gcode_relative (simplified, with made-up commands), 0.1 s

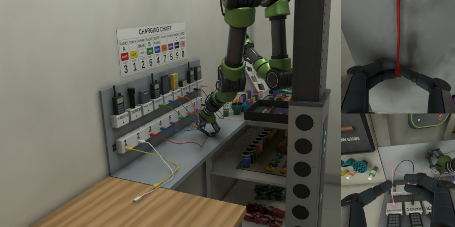R 334 -436 281, 23 0 -97, 1 100 0, 21, tips 0 -19 130, 12 19 130, -12 18 130. L 409 -231 1, -1 -21 -98, 100 3 -1, 6, tips 0 12 129, 12 -12 130, -12 -11 131. Base. Camera -310 1416 646, 48 -83 -27, -87 -49 -6

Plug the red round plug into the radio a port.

T1 G91 G1 X0.0 Y0.0 Z0.0 A0.0 B0.0 C0.0 S21.1
T2 G91 G1 X0.0 Y0.0 Z0.0 A0.0 B0.0 C0.0 S0.0
